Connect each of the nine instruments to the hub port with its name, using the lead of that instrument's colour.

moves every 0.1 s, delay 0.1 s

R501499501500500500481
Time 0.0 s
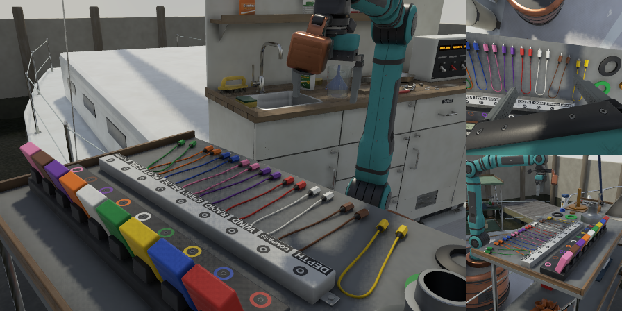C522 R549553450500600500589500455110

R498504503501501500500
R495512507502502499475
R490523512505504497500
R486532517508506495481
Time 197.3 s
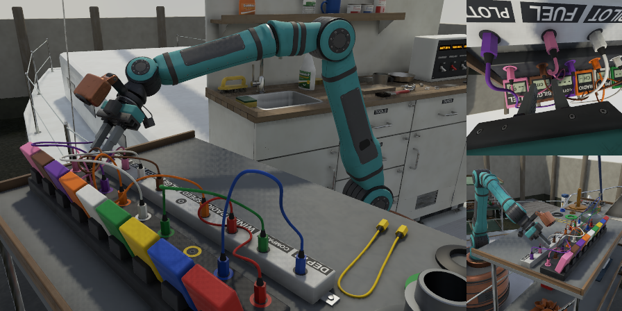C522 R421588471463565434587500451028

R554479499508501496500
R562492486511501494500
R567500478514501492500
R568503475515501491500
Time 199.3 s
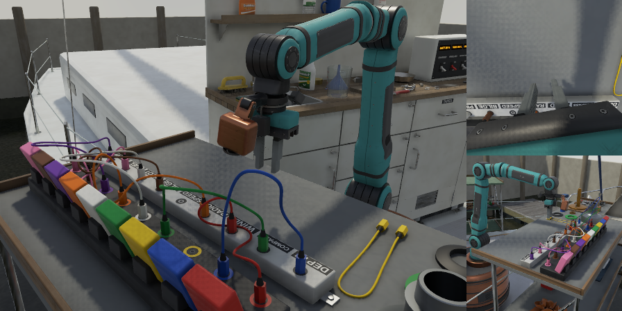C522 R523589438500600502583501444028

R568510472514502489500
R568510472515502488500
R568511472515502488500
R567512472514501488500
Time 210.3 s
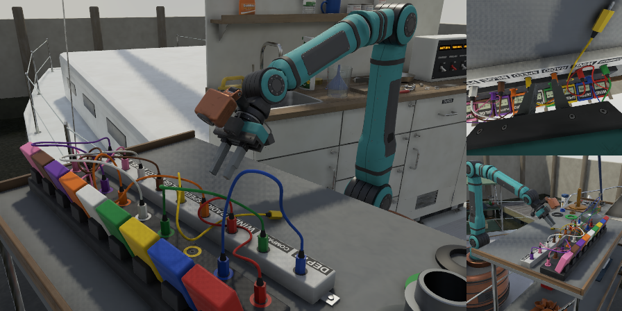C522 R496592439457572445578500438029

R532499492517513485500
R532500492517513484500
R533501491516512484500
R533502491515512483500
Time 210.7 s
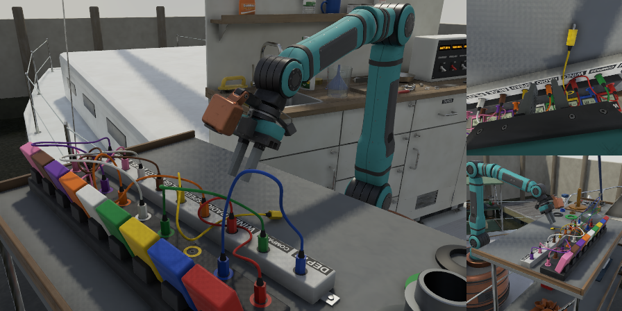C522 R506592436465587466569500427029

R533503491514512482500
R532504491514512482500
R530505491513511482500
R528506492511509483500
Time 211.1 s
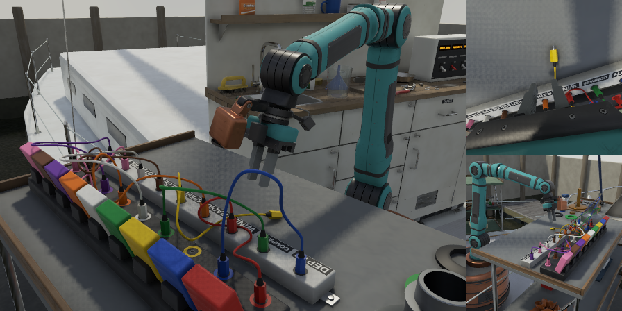C522 R516594433479597485558500419029

R524507493509508486500
R520510494506505490500
R515510496504503493500
R509507498
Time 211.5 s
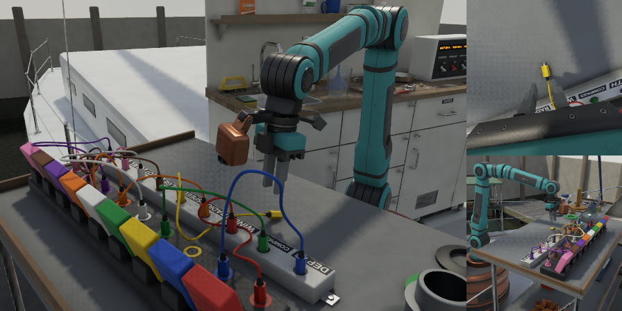C522 R523597431493600496551500414029

hold
hold
hold
R499513500500501501500
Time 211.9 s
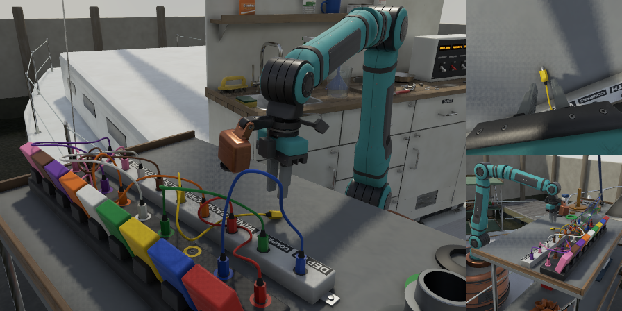C522 R525598430495600497551500414029

R498526500
R498534500
R499532500
R500523500
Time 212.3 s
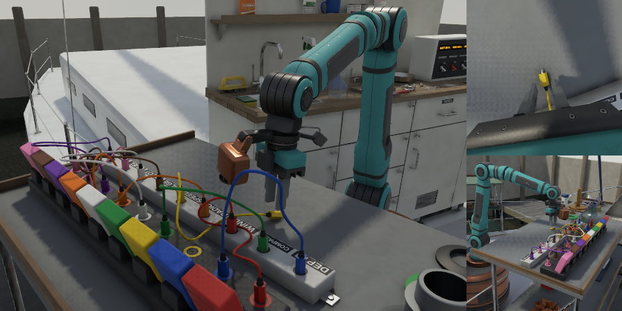C522 R524606430495600497550500413029

R500515500
R500508500
hold
hold
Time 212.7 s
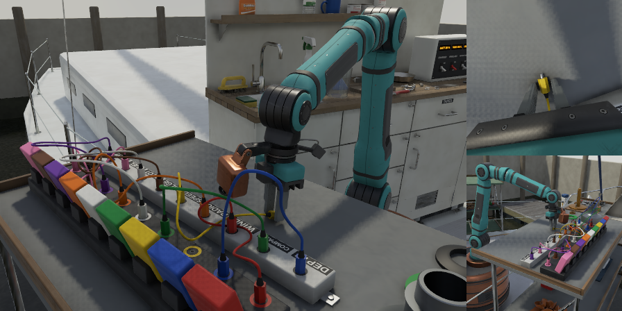C522 R524612430495600497550500413029

hold
R501499501500500500472
hold
hold
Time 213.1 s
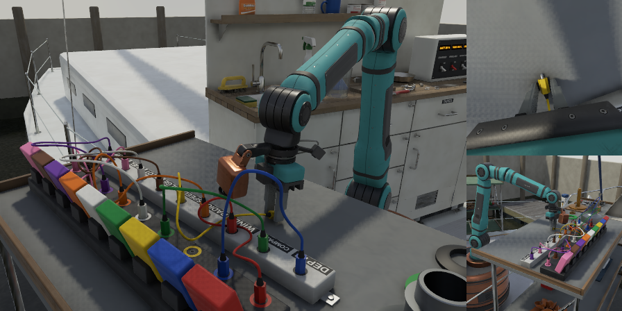C522 R524612430495600497550500413017

hold
hold
R500499500
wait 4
R501500501
hold
hold
R500488501
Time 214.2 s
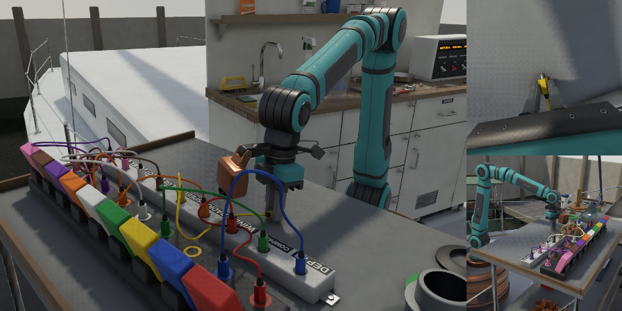C522 R524612430495600497550500413017

R499476499499499502500
R497461497496498506500
R494453493493496512500
R489449488489494517500
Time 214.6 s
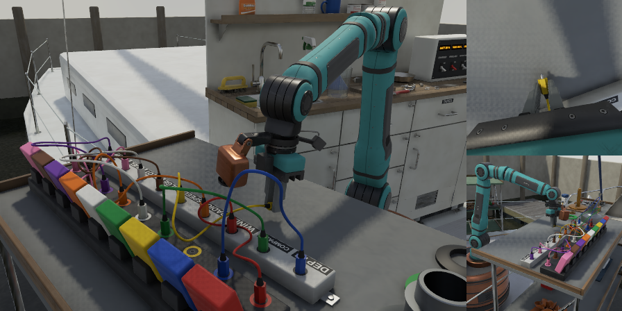C522 R523605429491600495551500414017

R485449483488493519500
R479453477486493520500
R475456472486493520500
R470463468485493521500
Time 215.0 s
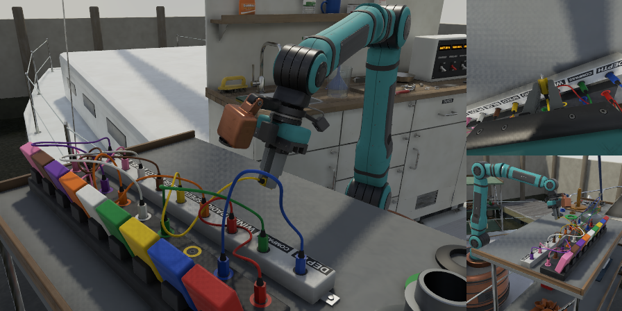C522 R518589423472594481557500418017

R467468464485493521500
R464475462484492520500
R461482459484492520500
R456492456484493518500
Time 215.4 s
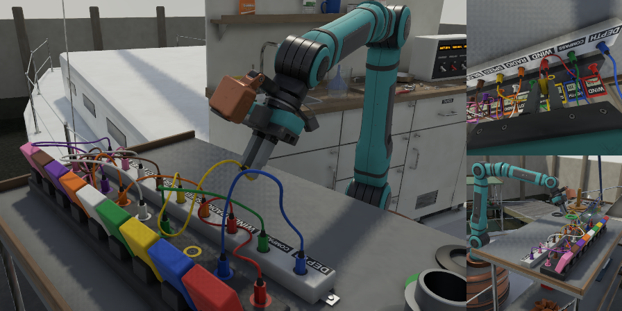C522 R507579411455581463564500423017

R453502453485494517500
R453517454488495513500
R456530457492497509500
R464539465495498505500
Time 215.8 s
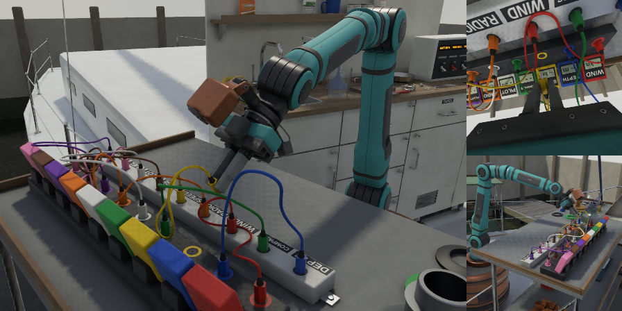C522 R492580397445566449569501427017

R472542474
R481537483
R488530490
R494518494
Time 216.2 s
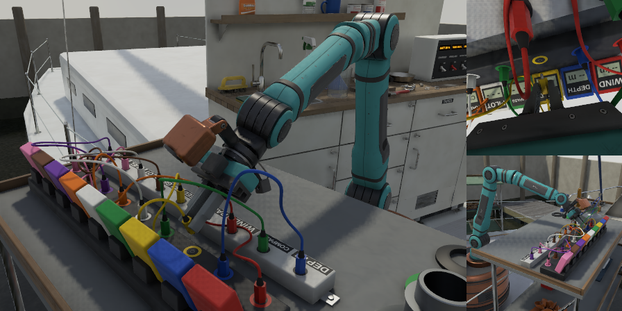C522 R483593388444563446570500428017

hold
hold
hold
hold
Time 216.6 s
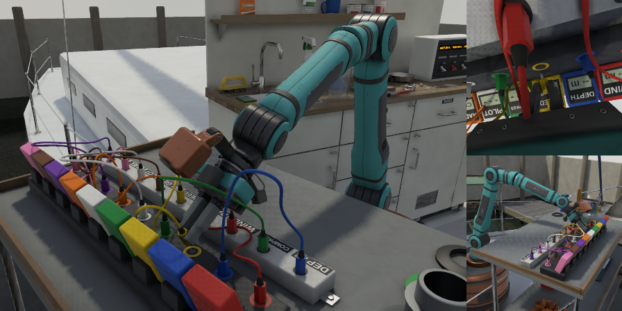C522 R482597387444563446570500428017

R502504500
R502508500
R502511500
R502511501
R508508507
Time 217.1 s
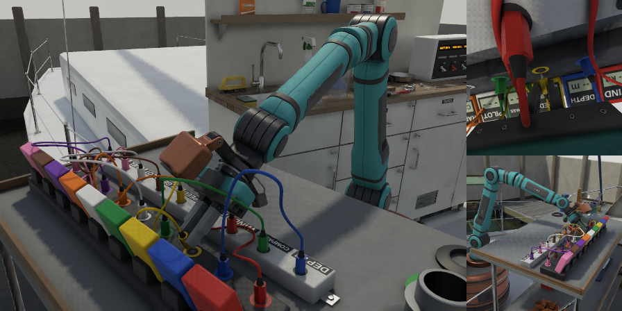C522 R482599386444563446570500428017

R513505512
R514505514
R513507512
R507512506
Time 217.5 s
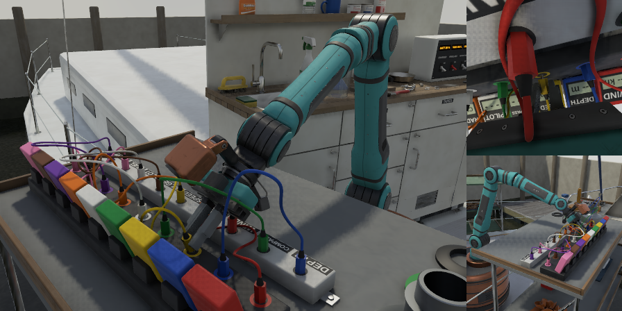C522 R483600388443561445570500428017

R500514499
R497515497
R496513496
R497507497
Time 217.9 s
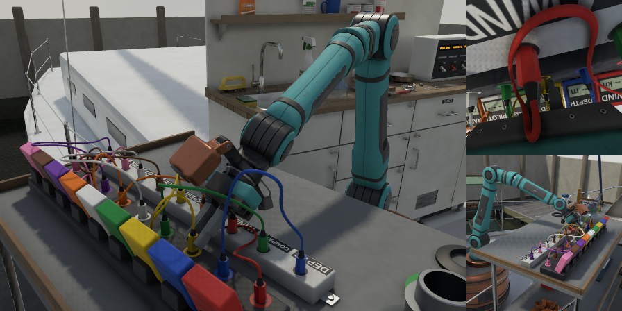C522 R485601389444562445570500428016

R499498499
R499496499
hold
hold
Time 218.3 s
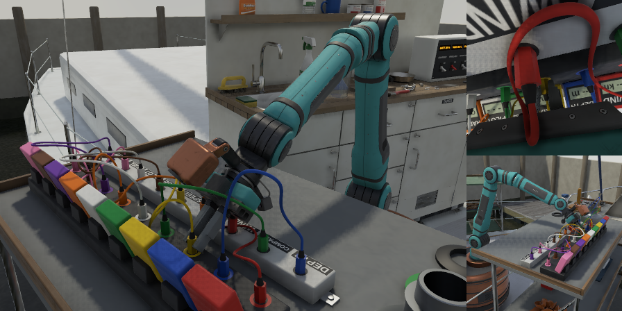C522 R485602389445564447570500428016

hold
R500496499498500502512
hold
hold
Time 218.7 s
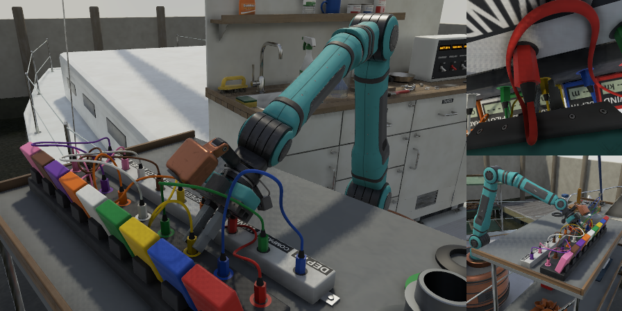C522 R484602389445564447570500428028

hold
R501497502
R506491506
R511482511
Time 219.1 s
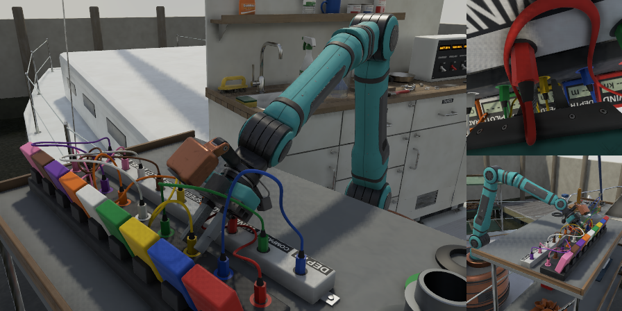C522 R484602388444563446570500428028

R518471518
R523463523
R528456527
R531452529
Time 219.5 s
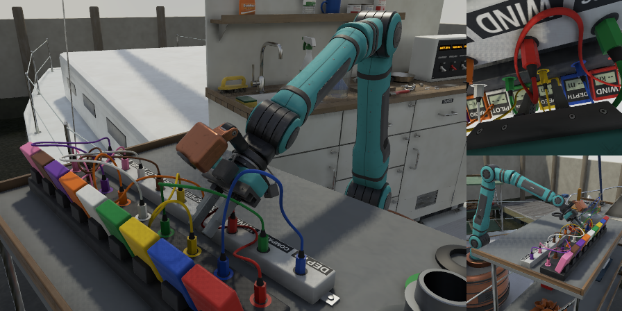C522 R489595393444563446570500428028

R532448530
R532447530
R529445527
R526444524
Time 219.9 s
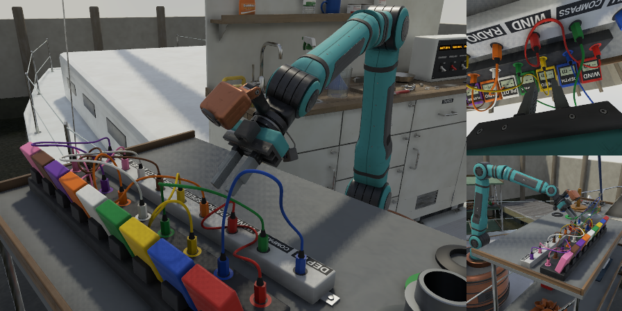C522 R498579402444562446570501428028

R521447520
R517453517
R513461513
R510470509
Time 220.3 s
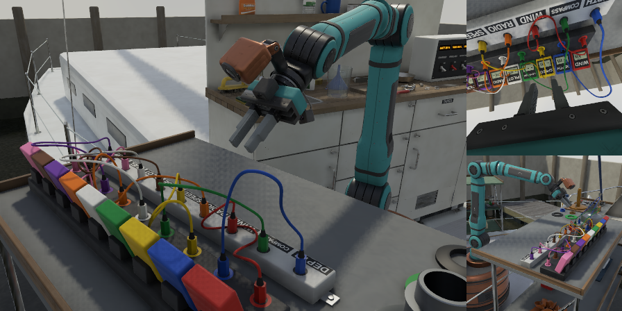C522 R506562409444562446570501428028

R506481506
R503489503
hold
hold
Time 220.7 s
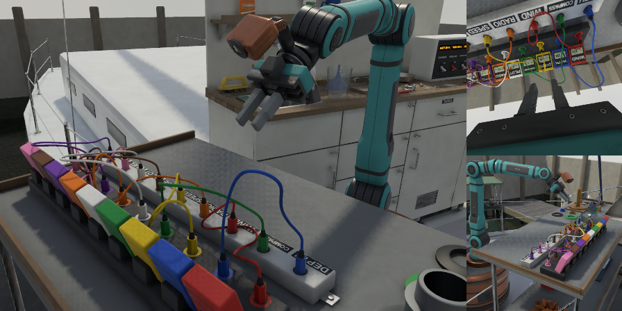C522 R508555412444563446570501428028

hold
hold
hold
hold
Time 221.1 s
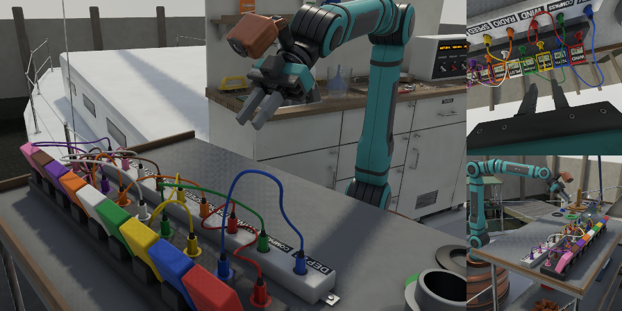C522 R508554412444563446570501428028

hold
hold
hold
hold
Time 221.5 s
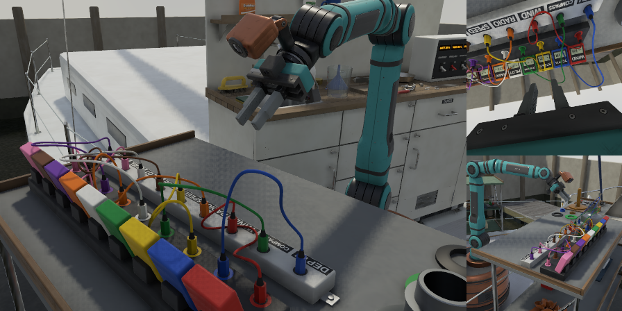C522 R508554412444563446570501428028

done
